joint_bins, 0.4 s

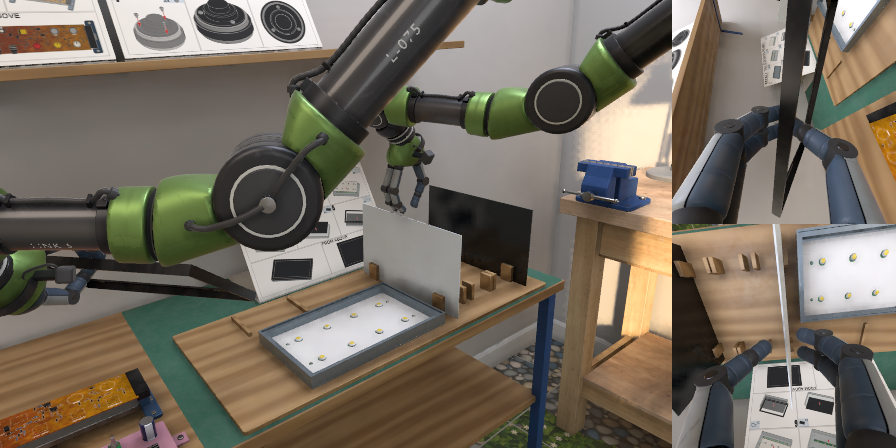R joints -34 43 52 -39 -107 -77, 621 66 228, 0 0 -100, -24 97 0, 27, tips 0 -23 145, 12 22 147, -12 22 147. L joints 73 37 58 34 -106 -104, 412 681 300, 77 -58 -25, -20 15 -97, 0, tips 0 8 144, 12 -6 146, -12 -6 146. Torso joints 766. Base. Camera -316 576 556, 89 -32 -33, -36 -93 -6

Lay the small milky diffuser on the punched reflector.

128 128 117 130 137 135 35 128 132 128 128 125 128 128 125 128 128 128 128 128 128 128 0 128 128 128 128 128 128 128 128 128 128 128 128 128
